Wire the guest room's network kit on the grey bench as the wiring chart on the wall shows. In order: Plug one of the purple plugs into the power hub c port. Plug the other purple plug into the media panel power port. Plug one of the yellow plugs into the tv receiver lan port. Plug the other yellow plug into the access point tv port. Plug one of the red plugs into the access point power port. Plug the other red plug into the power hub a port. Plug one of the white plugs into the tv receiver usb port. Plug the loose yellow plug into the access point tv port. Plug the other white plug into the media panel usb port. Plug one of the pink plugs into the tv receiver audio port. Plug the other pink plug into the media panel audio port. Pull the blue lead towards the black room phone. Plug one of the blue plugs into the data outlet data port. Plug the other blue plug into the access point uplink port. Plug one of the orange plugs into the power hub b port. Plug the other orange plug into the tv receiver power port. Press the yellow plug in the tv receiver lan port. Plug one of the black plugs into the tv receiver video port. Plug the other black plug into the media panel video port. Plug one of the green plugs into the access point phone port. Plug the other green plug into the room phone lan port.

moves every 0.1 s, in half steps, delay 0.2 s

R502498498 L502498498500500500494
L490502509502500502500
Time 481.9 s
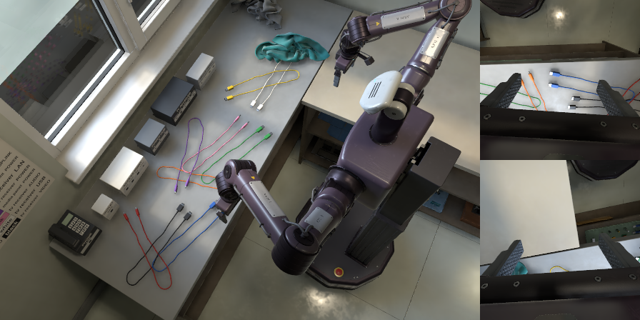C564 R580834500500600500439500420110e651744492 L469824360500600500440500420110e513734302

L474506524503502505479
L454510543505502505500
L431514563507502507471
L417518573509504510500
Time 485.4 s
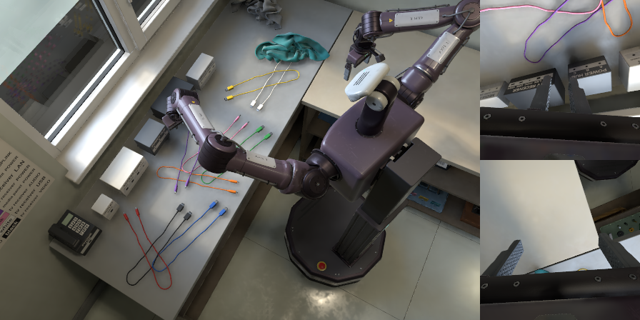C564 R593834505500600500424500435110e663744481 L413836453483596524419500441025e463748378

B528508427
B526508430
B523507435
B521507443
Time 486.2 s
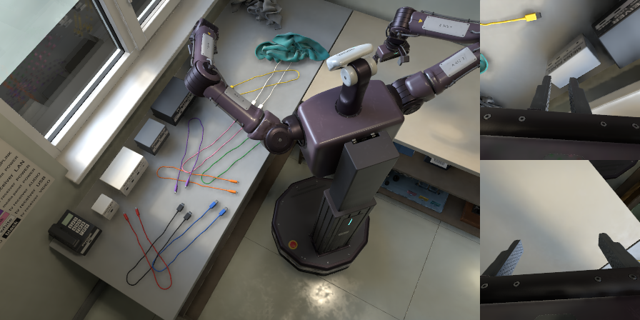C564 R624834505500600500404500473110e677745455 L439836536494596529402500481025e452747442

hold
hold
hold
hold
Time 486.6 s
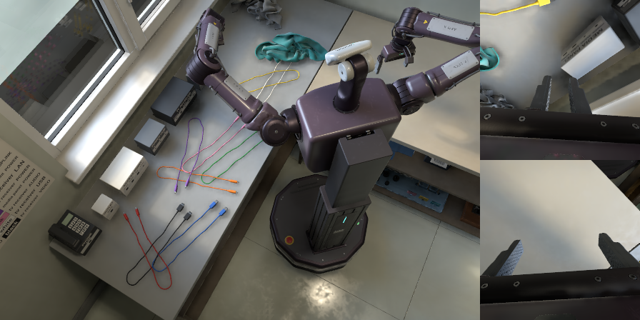C564 R628834504500600500402500478110e678745452 L444836545496596529401500486025e452747450

hold
hold
hold
hold
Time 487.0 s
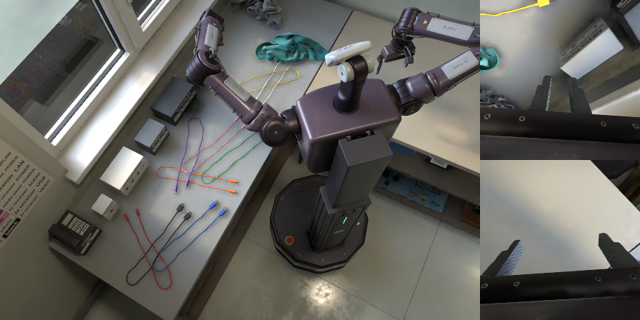C564 R628834504500600500402500478110e678744452 L444836544496596529401500486025e452748450

hold
hold
L494504475496502499500
L487512447492502499500
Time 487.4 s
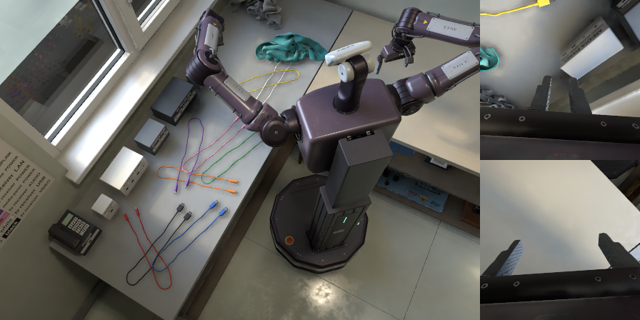C564 R628834504500600500402500478110e678744452 L444836544496596529401500486025e452747450

L476518415486504498500
L467522391480504499500
L465526381480504499500
L465528379480506497500
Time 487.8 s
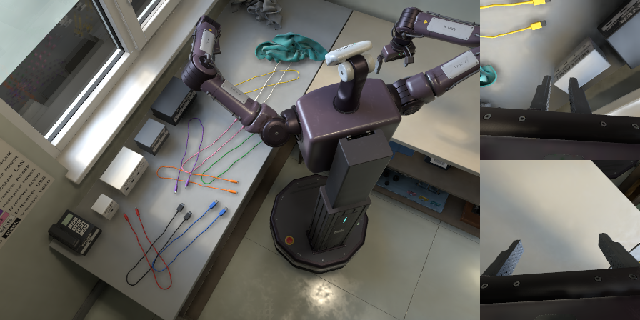C564 R628834504500600500402500478110e678744452 L441839534497597523401500488025e449747445

L465526379480506497500
L465526379484506499500
L465526381488506500500
L465526381490504500500
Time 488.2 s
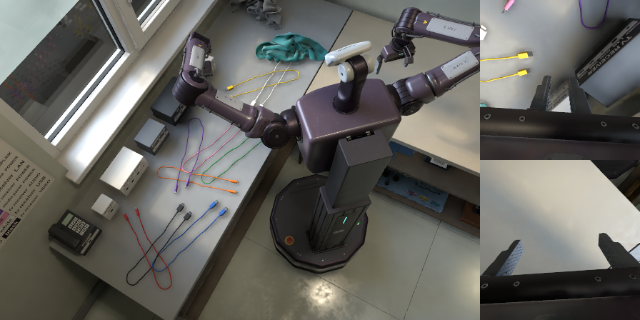C564 R628834504500600500402500478110e678744452 L433845508499600509400500492025e442747431

L465524383492504501500
L464524387494506499500e486528415
L467522393e495522418
L472520402498504502500e506506428
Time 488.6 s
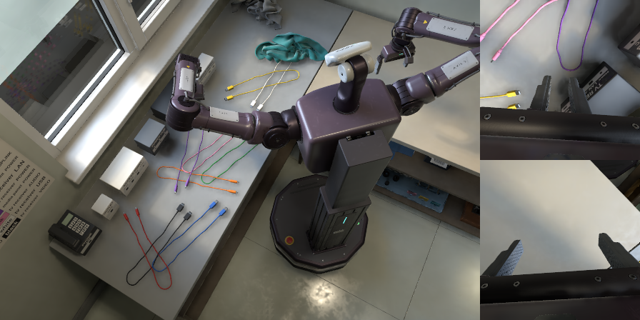C564 R627834504500600500402500478110e677744452 L424851479500600501400500497025e436752412

L474522402500506502500e518482440
L469522392500506502500e529462450
L467524383498504500500e532458457
L465526381498504500500
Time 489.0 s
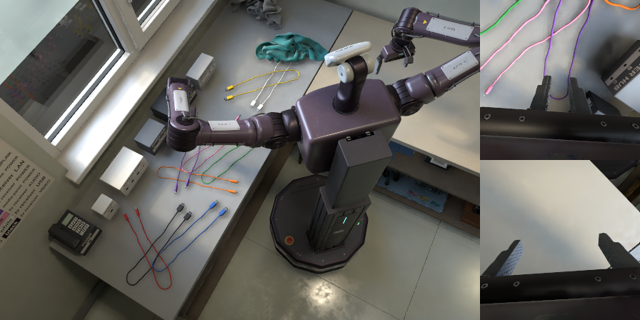C564 R627834504500600500402500478110e677744452 L417857457500600501400500501025e437753396

L465526383500506500500
L465526383500506500500
L466524385500504500500
L468524387500504502500
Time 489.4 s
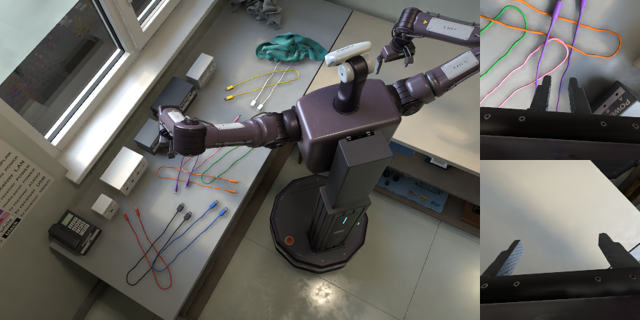C564 R628834504500600500402500478110e677744452 L408863431500600500400500505025e444745387

L472520402500504502500
L480514426500504500500
L487508455
L495504481
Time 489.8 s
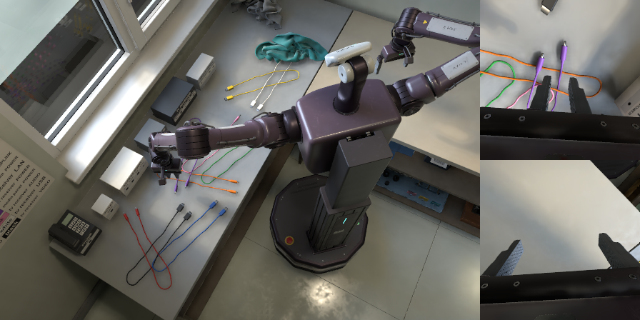C564 R627834504500600500402500478110e677744452 L401868409500600500400500509025e447743383

hold
hold
hold
hold
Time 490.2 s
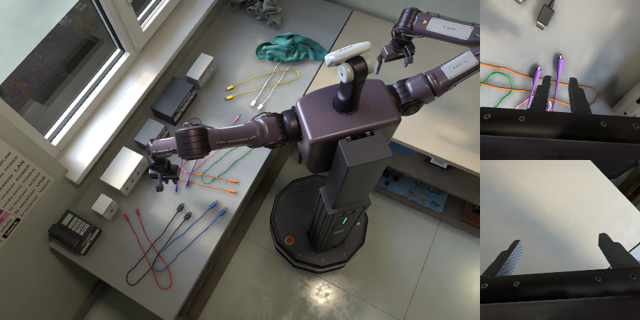C564 R627834504500600500402500478110e677744453 L400869405501600500400501509025e447743382

hold
L504498499
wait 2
L502516500500502500500
L502538500
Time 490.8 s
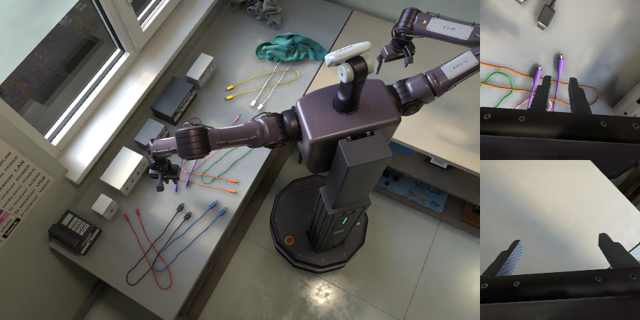C564 R627834504500600500402500478110e677744452 L400869405500600500400500509025e447743382

L502556498500502500500
L502566500
L502558500
L502542498
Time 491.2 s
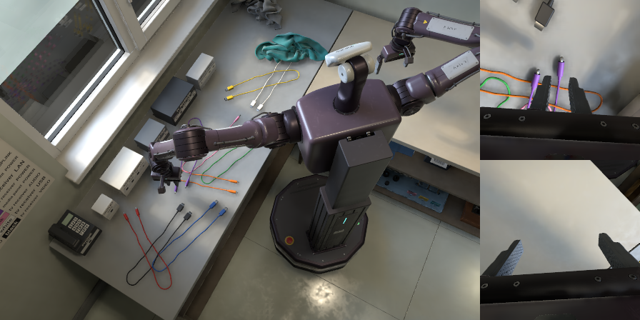C564 R628834504500600500402500478110e677744452 L400877405501600500401501510025e444748383

L502528498
L502520498
L502510498
hold
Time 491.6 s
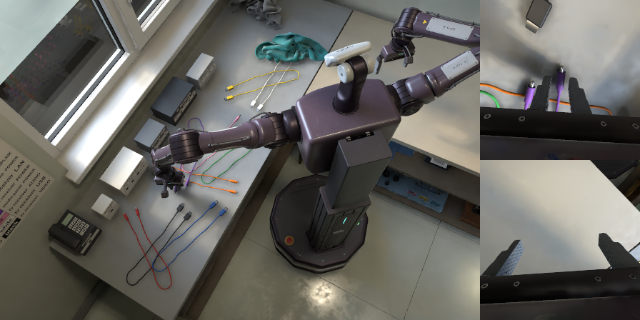C564 R627834504500600500402500478110e677744452 L400887405501600500401501511025e440755385

hold
L502498500500502500475
hold
hold
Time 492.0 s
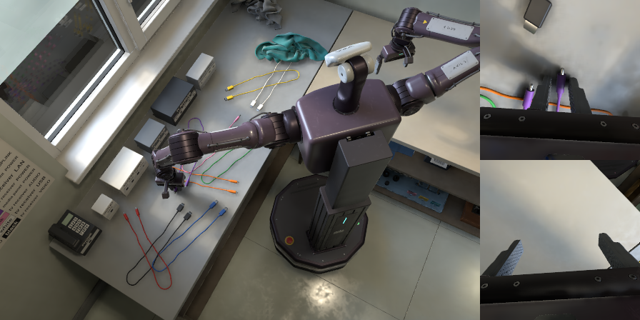C564 R627834504500600500402500478110e677744452 L400889405500600500401500511025e439757385

hold
hold
hold
hold
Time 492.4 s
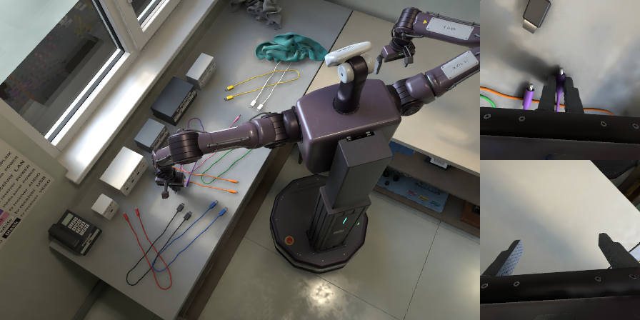C564 R627834504500600500402500478110e677744452 L400889405501600500401501511011e439757385

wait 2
L502474498
L502448502500504502500
L501432518500520502500
L504432535500540500500
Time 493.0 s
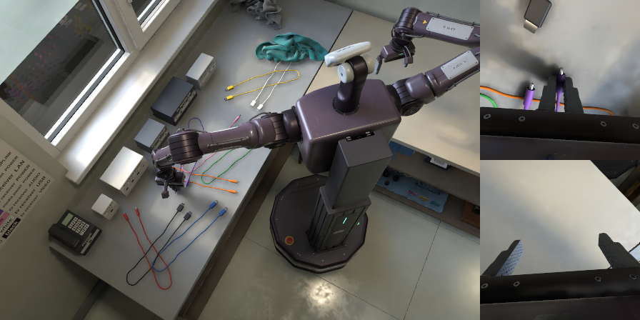C564 R627834504500600500402500478110e677744452 L400887405501600500401501512011e440755385

L504448549500554498500
L503470557500562498500
L502480561500566500500
L501482565500570500500
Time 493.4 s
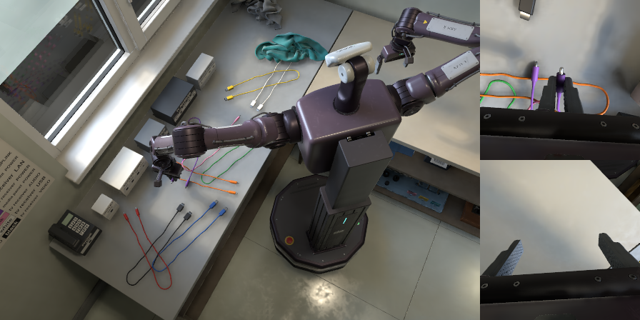C564 R628834504500600500402500478110e677744453 L400875411500600500405500532011e444747386

L503484565500572500500e491496539
L503490565502572500500e491498541
L503494567502572502500
L503496567502572502500
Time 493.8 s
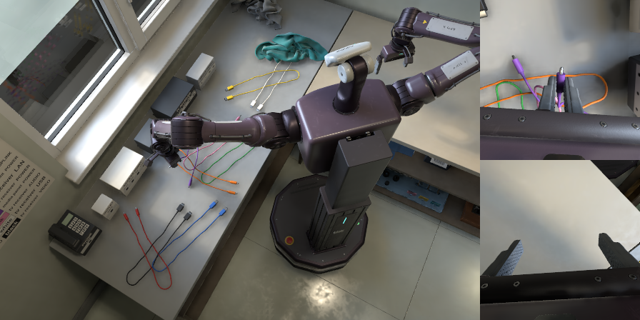C564 R627834504500600500402500478110e677744452 L401870427500600499440501580011e442745393

L503502565500574500500
L503506565500574500500
L503508567502572502500
L499512567502568502500
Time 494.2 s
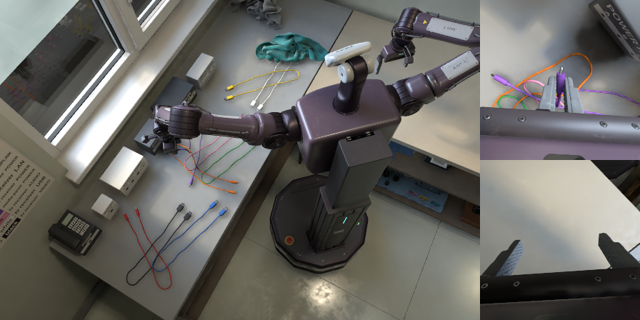C564 R627834504500600500402500478110e677744452 L401870442500600500492500600011e440746402

L488526559502554502500e486526559
L478538549502540502500
L476538533502522500500
L479530515
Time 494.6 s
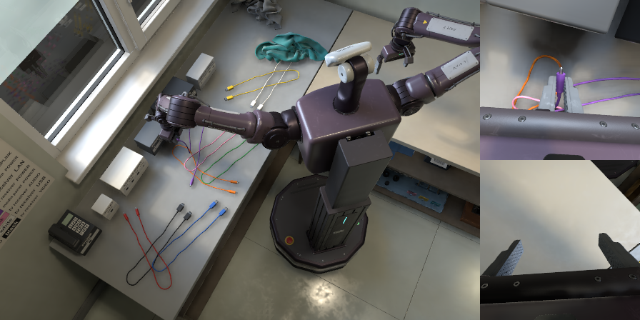C564 R628834504500600500402500478110e677744452 L400874457499600500541500591011e437751414

L487516504
L498502500
hold
hold
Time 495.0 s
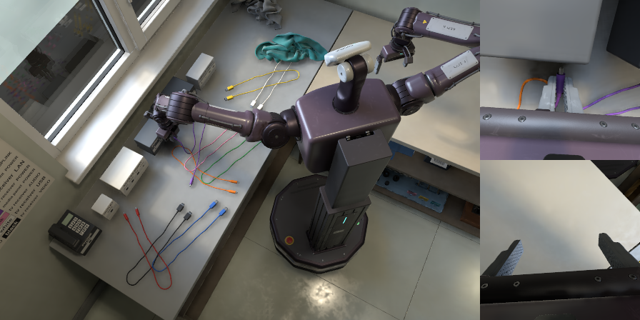C564 R627834504500600500402500478110e677744452 L396881462499600501550500587011e435757420

hold
hold
L500498498
L498498500
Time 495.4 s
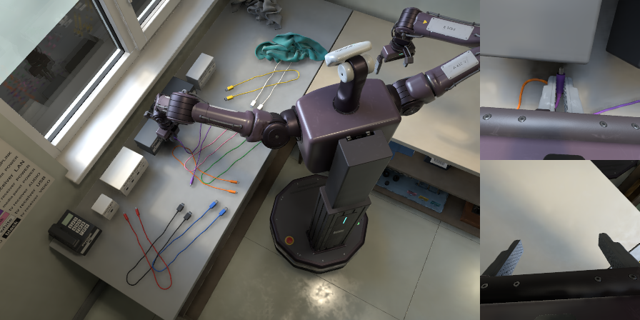C564 R627834504500600500402500478110e677744452 L396881462499600501550499587011e435757420

L495498503
L493496505
L491496505
L491498505
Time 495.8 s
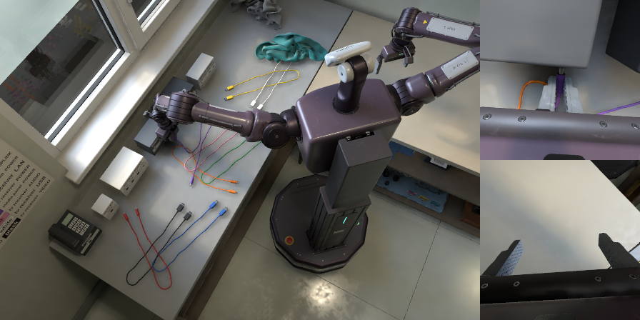C564 R627834504500600500402500478110e677744452 L395881463499600501550499587011e435758421

L491496505
L491496503500500502500
L493498505
L491498505502500502500
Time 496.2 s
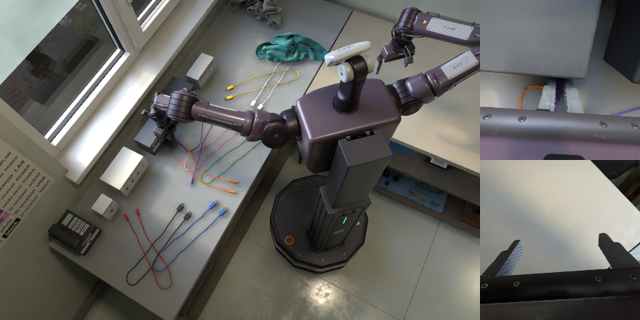C564 R627834504500600500402500478110e677744452 L392881464499600501550500587011e435759422

L491498507
L488498508502500502500
L484498510501500504500
L482498509503502505500
